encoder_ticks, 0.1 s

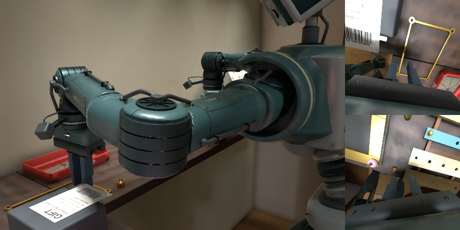R joints 95 30 -86 121 -83 93 -121, 339 -68 914, 0 0 -100, 53 -85 0, 32. L joints 108 92 -101 113 92 -97 -69, 343 452 905, 0 0 -100, 100 0 0, 25. Torso joints 301. Base. Camera -194 821 1191, 60 -76 -23, -79 -62 -2
3128,2392,1072,3429,1103,3111,675,32,3280,3098,901,3333,3098,943,1263,25,301,0,0,2048

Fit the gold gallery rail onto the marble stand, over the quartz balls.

3122,2396,1068,3437,1095,3107,664,32,3260,3113,892,3310,3077,970,1227,25,301,0,0,2048
